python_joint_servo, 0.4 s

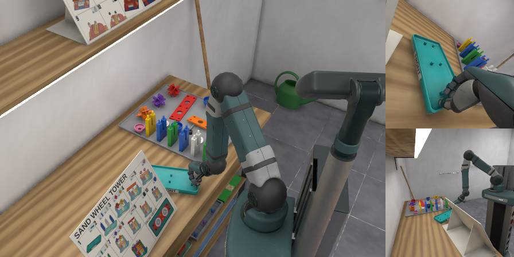R joints 47 44 139 -40 0, 340 -282 33, 1 0 -100, 67 -74 1, 13, tips 20 31 125, 22 56 124, 4 61 126. Torso joints 674. Base. Camera 114 839 1332, 16 -73 -66, -97 -24 3
arm.servo_j([0.827, 0.765, 2.427, -0.706, 0.006])
arm.gripper.move(0.013)
arm.move_thumb(0.020, 0.031, 0.125)
arm.move_index(0.022, 0.056, 0.124)
arm.move_middle(0.004, 0.061, 0.126)
torso.move(0.674)
base.move(0.000, 0.000, 0.000)

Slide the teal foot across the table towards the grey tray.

arm.servo_j([0.808, 0.773, 2.431, -0.710, -0.001])
arm.gripper.move(0.032)
arm.move_thumb(-0.015, 0.016, 0.120)
arm.move_index(0.023, 0.063, 0.126)
base.move(0.000, 0.000, 0.001)
